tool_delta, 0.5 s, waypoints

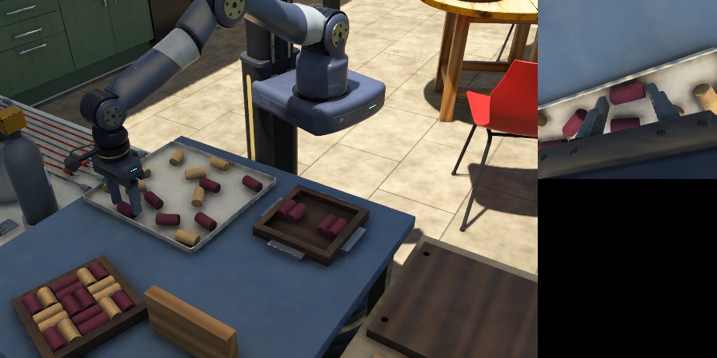R -331 658 899, 1 100 0, -79 1 61, 58. Base. Camera 692, -2 56 83, 100 3 0

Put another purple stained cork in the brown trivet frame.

R500500496500500501485 B500500500
